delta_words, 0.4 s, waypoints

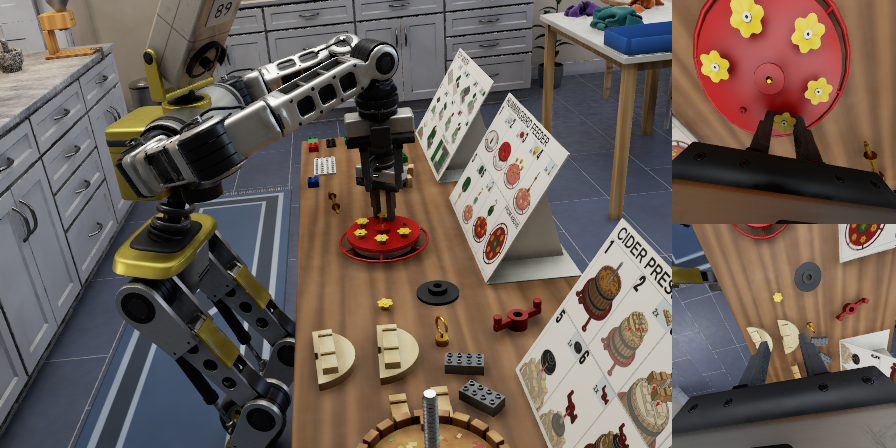R 37 445 1046, 0 100 0, 100 0 1, 40. L 46 673 1392, 0 100 0, -80 0 60, 27. Base. Camera 1506, -4 44 90, 100 10 0

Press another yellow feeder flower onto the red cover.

R left 3 down 48 away 9 ccw 2 L down 2 tipaway 0 open 11 B500500500
